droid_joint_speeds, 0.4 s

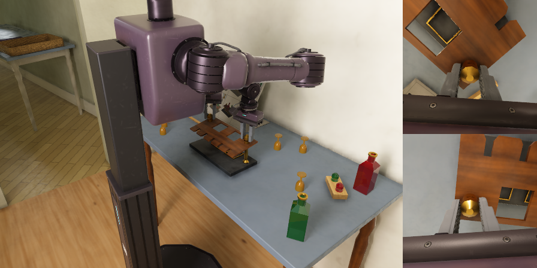R joints 83 11 -104 97 -76 -9 157, 385 11 141, 0 0 -100, -31 95 0, 27. L joints 99 61 -126 120 -63 -10 -165, 360 260 139, -1 0 -100, -76 65 0, 27. Torso joints 819. Base. Camera -307 -869 780, 42 76 -49, 87 -49 -3

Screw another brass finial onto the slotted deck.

[-0.01, 0.00, 0.00, 0.00, 0.00, 0.00, 0.00, 0.62, -0.01, 0.00, 0.00, 0.00, 0.01, 0.00, -0.01, 0.62, 0.000, 0.000, 0.000, 0.000]
